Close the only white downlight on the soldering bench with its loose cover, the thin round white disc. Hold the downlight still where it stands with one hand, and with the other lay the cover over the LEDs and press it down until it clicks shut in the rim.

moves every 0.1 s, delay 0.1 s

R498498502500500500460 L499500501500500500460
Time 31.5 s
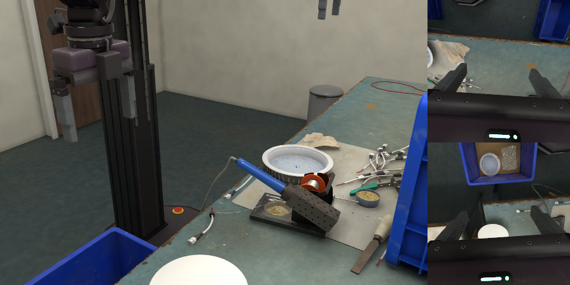C524 R455560399500600500555500583110e399460436 L587538563500600500556500583110e558434623

R499499501498498498460e499498501 L503500506498502500460
R501500499496495496460e499491502 L510500512496505499460
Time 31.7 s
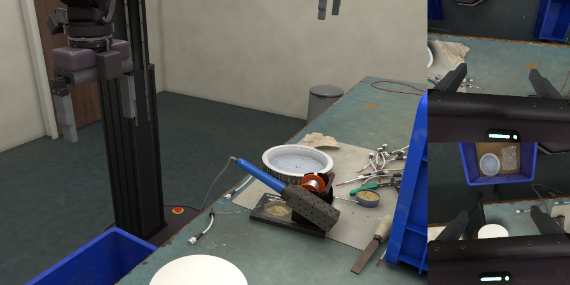C524 R456561399501600499554500584110e398460436 L588538563500600499557501582110e557435625

R502501498494492494500 L518500519493509498500
R503503497492489493460 L524500525491512497500
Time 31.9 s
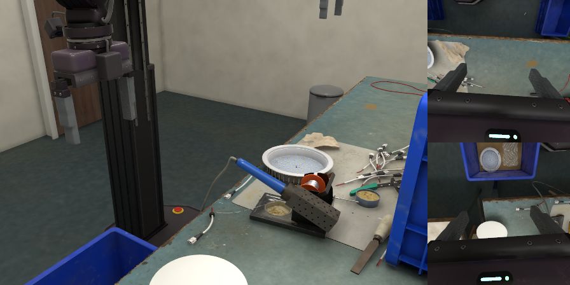C524 R456561398504600496551501586101e398458436 L590538566501600496560503580106e557436627

R505504496490487492460 L524502527490514496460
R506506495490487492465 L521507526490514496460
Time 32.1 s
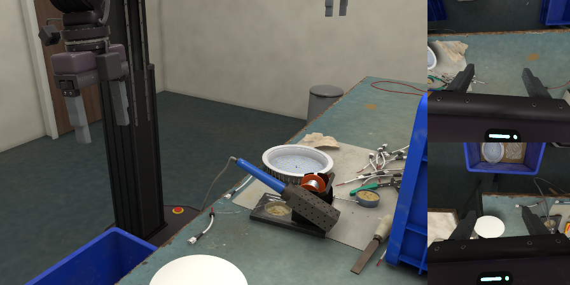C524 R457562397510599490543504590073e397453437 L596538571502599488568507573077e554439634

R506508493489487492500 L519510523491514495460
R505509493488488492500 L516512522492515495464
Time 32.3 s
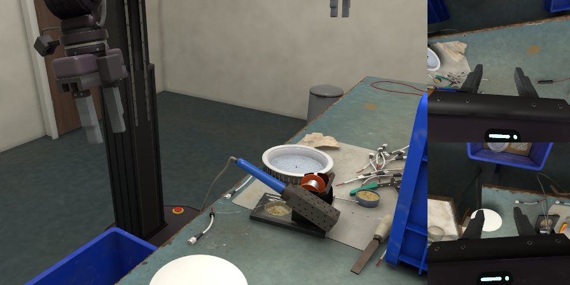C524 R459564395519597482532511594045e397449439 L601541578504598478578511562041e550446644

R505509493488488493500 L512515519492515495500
R506509493488488493500 L508518516492515494500
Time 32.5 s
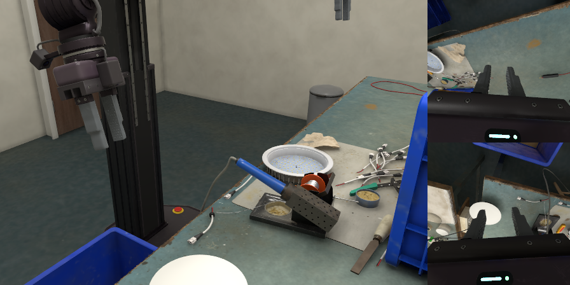C524 R460566394524594477526516595045e397448439 L604543581504596474583511554020e549449646

R506510494488488494500 L506520514492515493500
R506510494487488494500 L504521512492514493500
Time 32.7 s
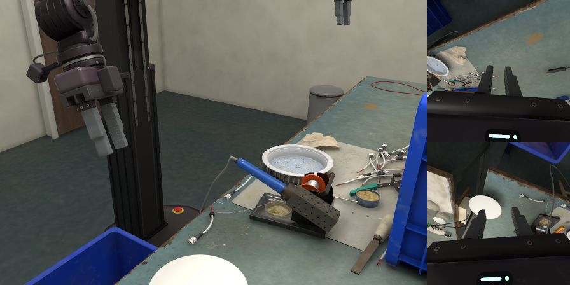C524 R462568392531591472518524596045e397449439 L606548584505594467590510543020e546455650

R505511493486489494500 L501522509493514493500
R505511494486489495500 L499523505493515492500e494515505
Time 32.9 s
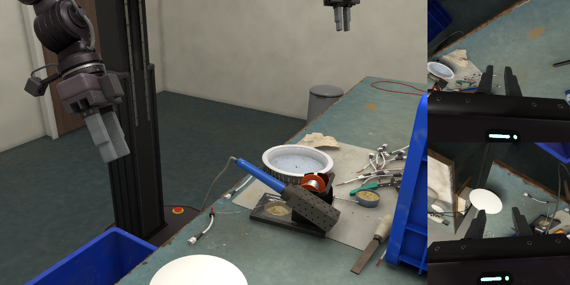C524 R463571391538586466510533594045e396450439 L607553586506592461594508533020e544462653

R505511493486489496500 L496525501493515492500e497506502
R505512493485490496500 L493526498494515492500e498515502
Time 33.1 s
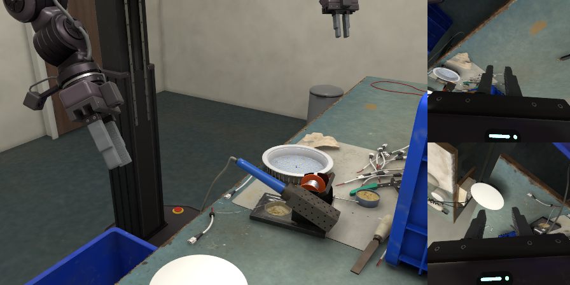C524 R464573389544581460503543590045e396453438 L607558587507589455598504521020e543466654

R505513494485491495500 L493526495494514492500
R505512494485491496500 L493525494494514492500
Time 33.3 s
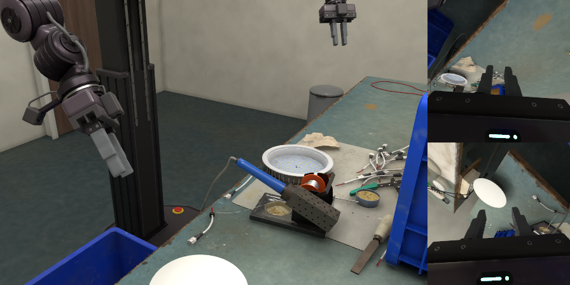C524 R466577387551573454497555584045e395461438 L605566585506586449600497507020e542472655

R505512495484491497500 L491525491494514491500
R505512495483491497500 L489525484494514491500
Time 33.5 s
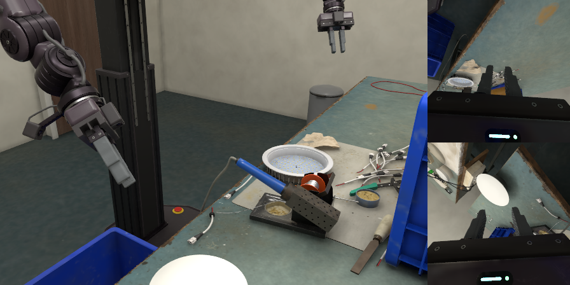C524 R467579386555568450494562578045e395465438 L604570584506583445600493499020e541476655

R504513494483492497500 L488524481494514491500
R504514494484493497500 L488523479494514491500
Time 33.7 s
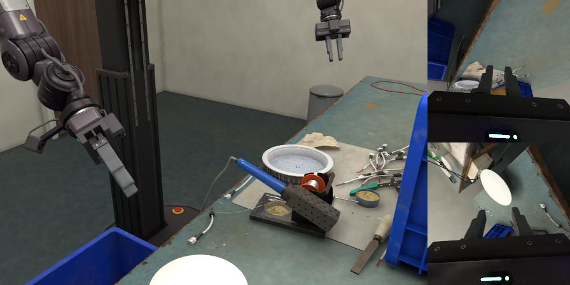C524 R468582385560559446490572569045e394472438 L602576580505580441598486489020e540483655

R504514494484493498500 L488523478494514490500
R505514495483493498500 L488522476494514490500
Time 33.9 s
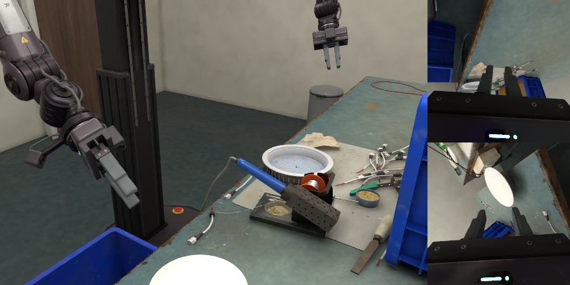C524 R469586383565550442488582556045e393485441 L599583574504576436594476476020e539492652

R505514495482494498500 L486519475495514490500
R505514495482495498500 L485517472495514490500
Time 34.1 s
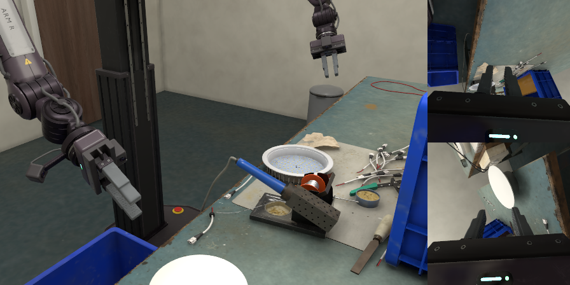C524 R470589382568543440487587547045e394490442 L597587570502574433590470470020e539495651

R504514495483496498500 L485517470494513490500
R504515495482497498500 L485517470494513490500
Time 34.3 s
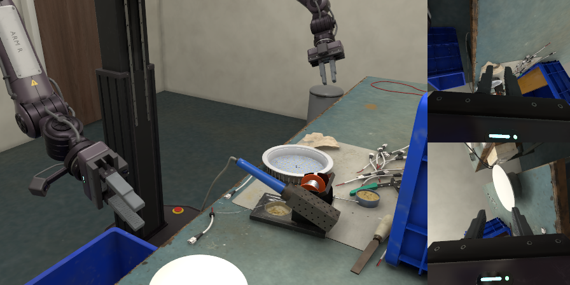C524 R472592380570533437486593534045e395500446 L593590563501571430584461462020e539500649

R503513496484497499500 L484515469495513490500
R502510497488498499500 L483513468495513489500
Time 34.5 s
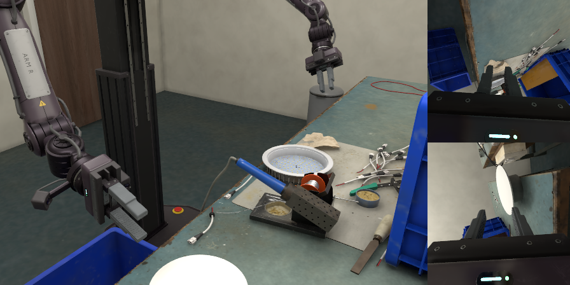C524 R473596379572524435487597521045e399510450 L590594556499568427576453455020e539505645

R501506498492499499500 L482511467494513489500
R500502500497500500500 L482509466494513489500
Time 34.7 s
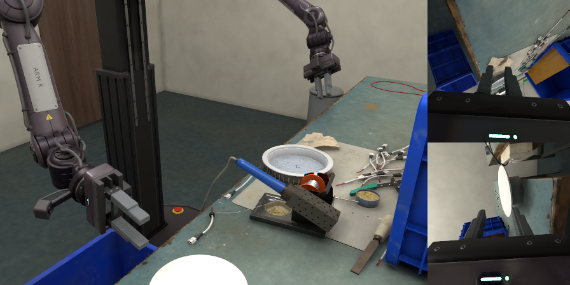C524 R474598379574517435487598512045e406520455 L585598546496564423565443449020e539510640

R499499500 L482507466494512489500
L482507465494512489500
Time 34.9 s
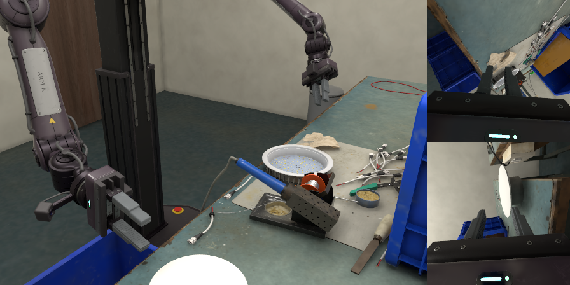C524 R474598378574517435487599511045e406520455 L582599540494562422557438446020e539512638

L481507465495512489500
L481506465495512489500
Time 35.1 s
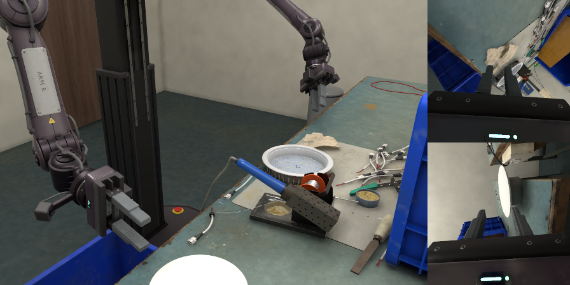C524 R473598378573517434487598512045e406520455 L578601532492559420546431445020e540515634

L481504466494512489500
L480500466494512488500
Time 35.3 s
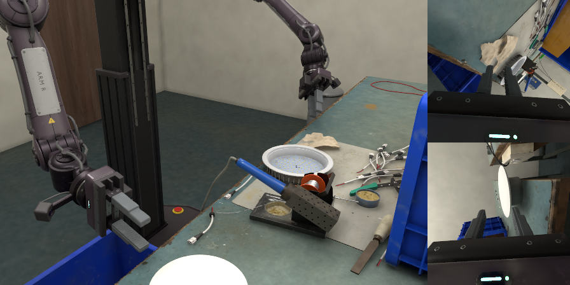C524 R473598378573518434487598512045e406520455 L574602524489556418534425444020e540518629

L479498466494512488500
L479498466494512488500
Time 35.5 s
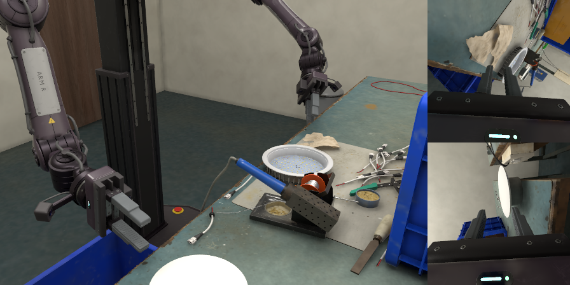C524 R473598378573518434487598512045e406520455 L569602514486553416519419445020e541522623

L479498466494511488500
L480498467494511488500
